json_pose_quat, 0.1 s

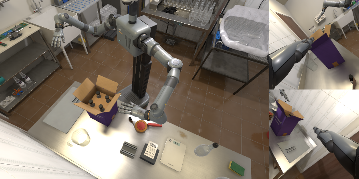R 570 -328 420, 22 27 -94, 57 75 35, 27, tips 60 102 75, 33 141 99, 6 152 103, -22 144 97. L 455 538 347, 19 -32 -93, -48 79 -37, 28, tips 58 -103 74, 33 -142 96, 6 -153 102, -22 -141 101. Base. Camera 706 819 1195, -38 -42 -83, -79 62 4
{"right": {"position": [0.570, -0.328, 0.420], "rotation": [0.063, 0.315, 0.932, 0.166], "gripper": 0.027, "thumb": [0.060, 0.102, 0.075], "index": [0.033, 0.141, 0.099], "middle": [0.006, 0.152, 0.103], "ring": [-0.022, 0.144, 0.097]}, "left": {"position": [0.455, 0.538, 0.347], "rotation": [0.047, -0.263, 0.946, -0.183], "gripper": 0.028, "thumb": [0.058, -0.103, 0.074], "index": [0.033, -0.142, 0.096], "middle": [0.006, -0.153, 0.102], "ring": [-0.022, -0.141, 0.101]}, "base": [0.000, 0.000, 0.000]}

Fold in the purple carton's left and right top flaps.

{"right": {"position": [0.575, -0.306, 0.424], "rotation": [0.057, 0.282, 0.943, 0.168], "thumb": [0.058, 0.103, 0.075], "index": [0.033, 0.143, 0.096], "middle": [0.006, 0.153, 0.102]}, "left": {"gripper": 0.027, "index": [0.034, -0.142, 0.096], "ring": [-0.022, -0.144, 0.097]}}
